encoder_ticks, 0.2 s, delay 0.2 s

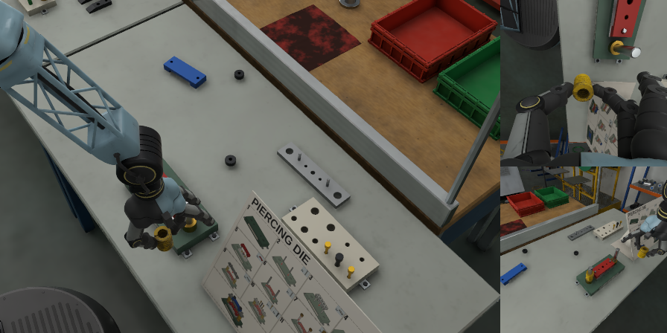R joints 31 20 9 133 -6 25 -28, 493 -181 1035, 4 0 -100, 98 18 3, 30, tips 0 -29 175, 30 101 174, 0 24 178, -30 98 175. Torso joints 607. Base. Camera 389 -820 2118, 26 54 -80, 90 -43 0
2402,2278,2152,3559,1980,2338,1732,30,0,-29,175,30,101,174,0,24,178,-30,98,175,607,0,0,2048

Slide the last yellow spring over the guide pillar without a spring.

2320,2275,2169,3491,1987,2410,1813,15,0,-11,169,30,95,176,0,-4,166,-30,95,176,607,0,0,2048
